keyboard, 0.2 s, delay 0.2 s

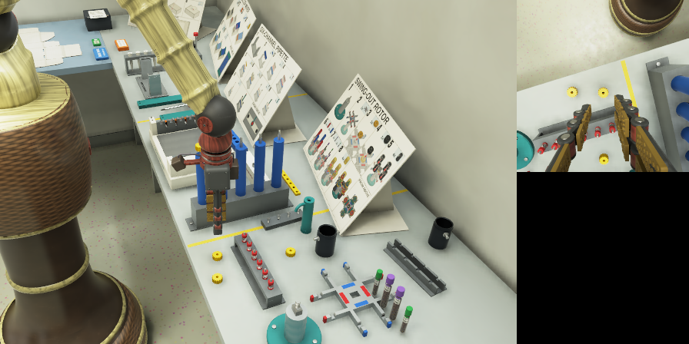R -76 760 854, -1 100 1, -13 -1 99, 36. Base. Camera 886, 2 59 81, 100 -3 0

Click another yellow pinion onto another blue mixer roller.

> f13
